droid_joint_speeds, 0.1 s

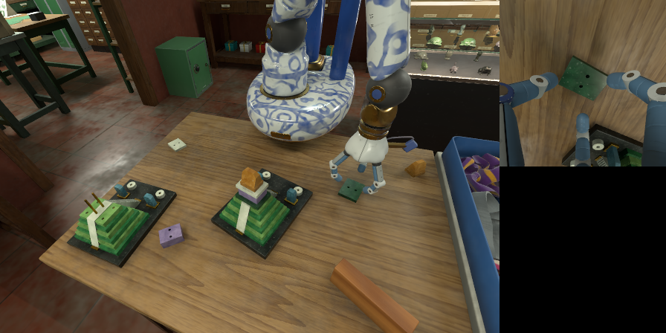R joints -41 33 8 129 -12 19 75, 290 260 849, -1 0 -100, 96 -28 -1, 65, tips 0 -41 143, 35 20 143, -35 20 143. Torso joints 571. Base. Camera 777 189 1318, -65 -31 -69, -37 93 -7

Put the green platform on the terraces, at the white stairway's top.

[-0.10, 0.24, -0.10, -0.03, -0.03, -0.22, 0.05, 0.54, 0.000, 0.000, 0.000, 0.000, 0.000, 0.000, 0.000, 0.000, 0.000, 0.000, 0.000, 0.000, 0.00]
